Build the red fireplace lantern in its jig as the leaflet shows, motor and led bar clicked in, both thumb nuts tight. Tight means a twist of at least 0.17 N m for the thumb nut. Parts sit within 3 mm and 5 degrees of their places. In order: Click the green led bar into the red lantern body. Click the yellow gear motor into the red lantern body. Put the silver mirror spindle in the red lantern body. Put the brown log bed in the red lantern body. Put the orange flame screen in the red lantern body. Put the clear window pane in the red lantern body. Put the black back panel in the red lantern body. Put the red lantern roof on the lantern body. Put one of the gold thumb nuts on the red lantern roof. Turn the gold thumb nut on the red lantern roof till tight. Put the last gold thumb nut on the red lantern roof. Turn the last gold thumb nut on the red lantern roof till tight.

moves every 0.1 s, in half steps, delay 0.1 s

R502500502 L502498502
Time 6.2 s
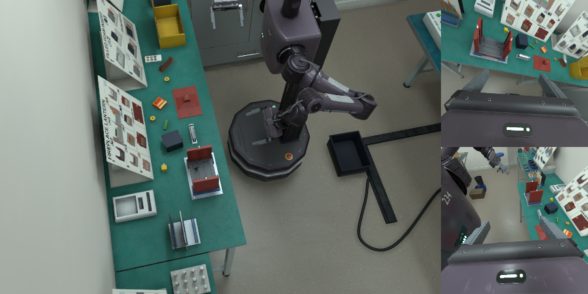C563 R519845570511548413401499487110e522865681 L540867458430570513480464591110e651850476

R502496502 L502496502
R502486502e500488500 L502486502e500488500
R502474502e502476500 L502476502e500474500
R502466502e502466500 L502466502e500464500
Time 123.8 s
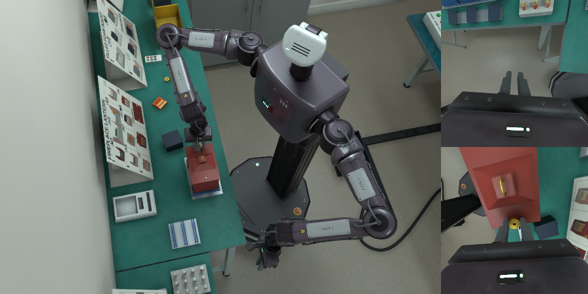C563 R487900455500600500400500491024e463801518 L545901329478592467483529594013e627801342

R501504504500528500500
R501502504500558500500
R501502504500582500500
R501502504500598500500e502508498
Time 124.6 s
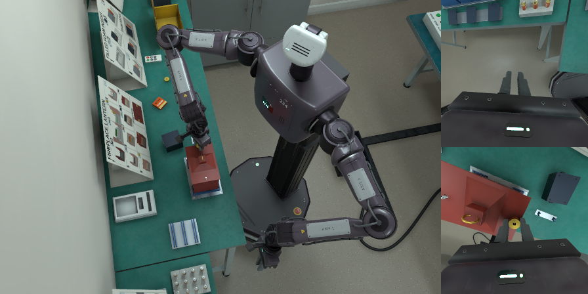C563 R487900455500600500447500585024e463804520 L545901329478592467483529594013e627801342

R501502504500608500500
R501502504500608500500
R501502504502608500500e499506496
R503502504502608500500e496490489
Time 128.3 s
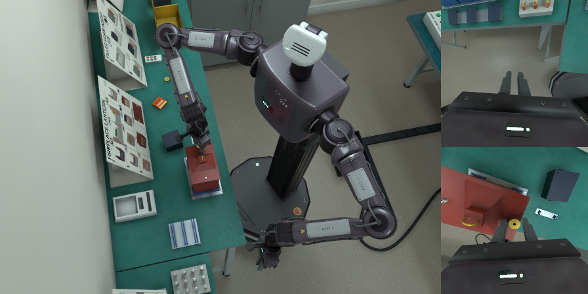C563 R487900455500600500434500575034e462797516 L545901329478592467483529594013e627801342

R500498502500388500500
R502500502500386500500e499482492
R503500504500386500500 Le496502499
R500498502500388500500e500486490
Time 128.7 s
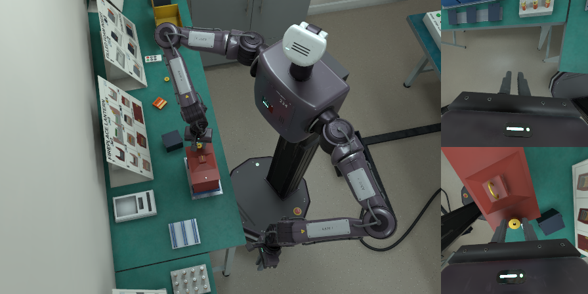C563 R487900455500600500400500498034e462794514 L545901329478592467483529594013e627801342

R500498502500388498500e500500502
R500496502500388498500
R501500504500388500500
R500502502498390500466
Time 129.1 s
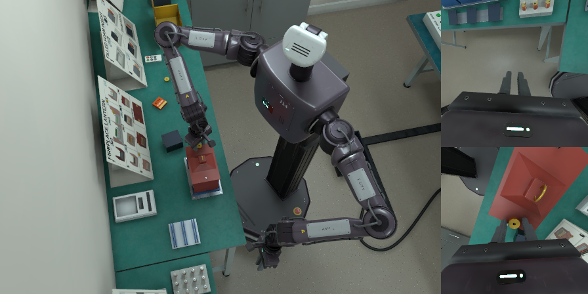C563 R487899455500600500437500423034e462793514 L545901329478592467483529594013e627802342

R500500502500406500500
R502498502500428500500
R502498502500460500500
R501498504500486500500
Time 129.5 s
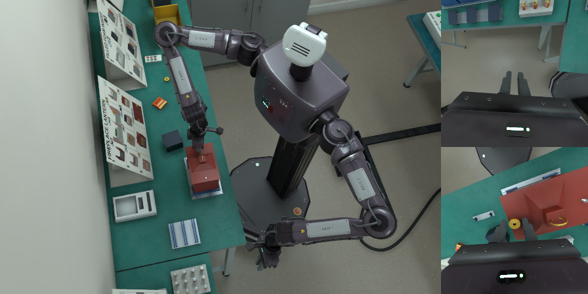C563 R487900455500600500503500400034e462791513 L545901329478592467483529594013e627802342

hold
hold
hold
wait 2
R501500504500530500500
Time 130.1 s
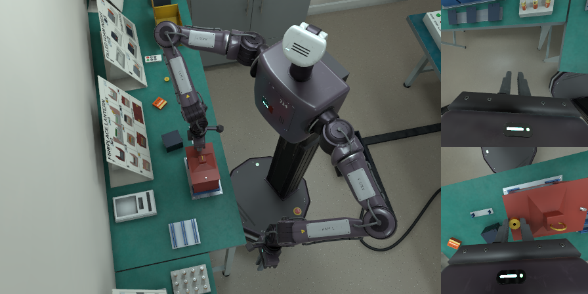C563 R487900455500600500509500400024e462791513 L545901329478592467483529594013e627802342

R501500504500562500500e500504498
R501500504500588500500
R501500504500604500500
R501500504500610500500
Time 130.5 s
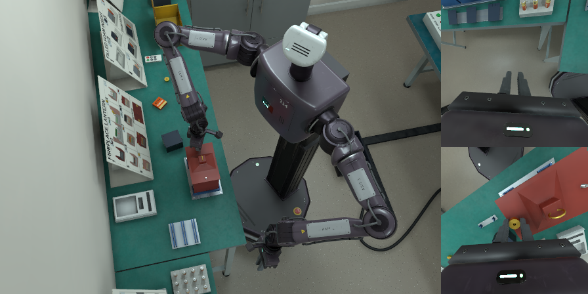C563 R487900455500600500467500405024e462792513 L545901329478592467483529594013e627801342

R501500504500612500500
R501500504500614500500e501514504
R501500504500614500500
R501500504500612500500
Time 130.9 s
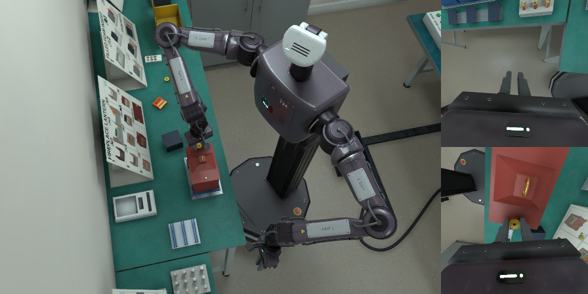C563 R487900455500600500407500463024e462796515 L545901329478592467483529594013e627802342

R501500504500612500500e499512504
R501500504500614500500
R501500504500614500500
R501500504500612500500e500508502
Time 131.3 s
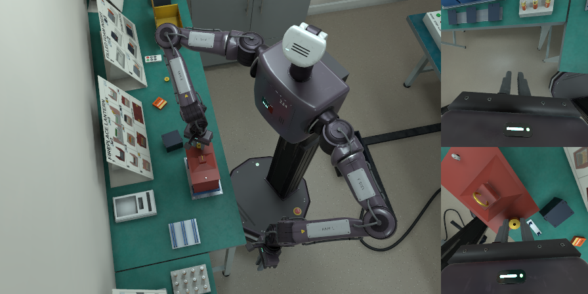C563 R487900455500600500412500548024e462799517 L545901329478592467483529594013e627802342

R501500504500612500500
R503500504500614500500
R503500504500614500500
R503500504500612500500
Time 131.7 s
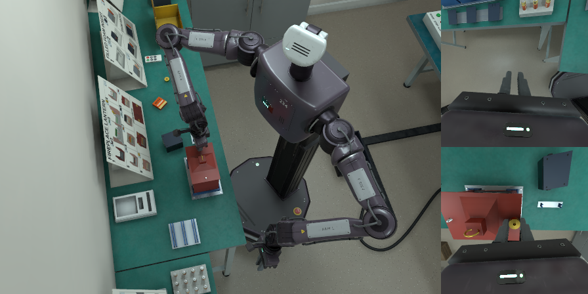C563 R487900455500600500480500598024e463802518 L545901329478592467483529594013e627801342

R503500504500612500500e502510498
R503500504500614500500
R502500502500614500500
R502500502500612500500e500508498
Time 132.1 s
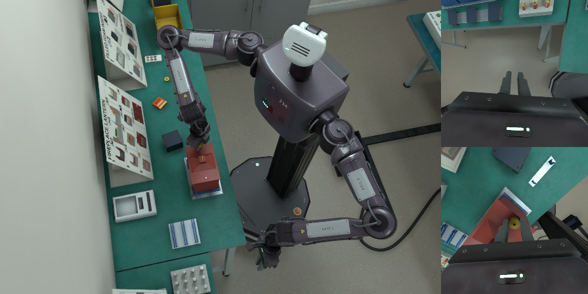C563 R487900455500600500562500578024e463804520 L545901329478592467483529594013e627801342

R502500502500612500500
R502500502500614498500
R500500502500614498500e500496498
R500500502500612500500e497490494
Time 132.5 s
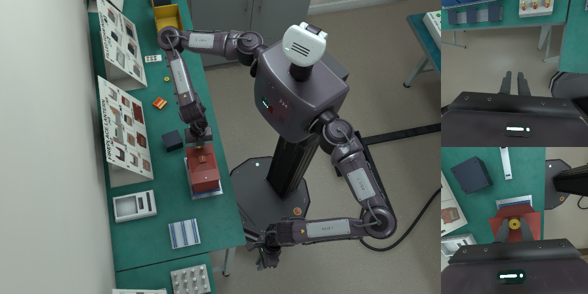C563 R487900455500600500600500502024e464807520 L545901329478592467483529594013e627802342

R500500502500610500514
R500500502500594500510
R500500502500572500500e500502498
R500500502500540500500
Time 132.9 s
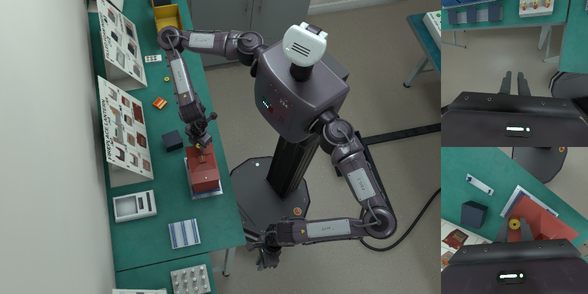C563 R487900455500600500571500429024e464807520 L545901329478592467483529594013e627802342

hold
hold
hold
hold
R501498504498470500500
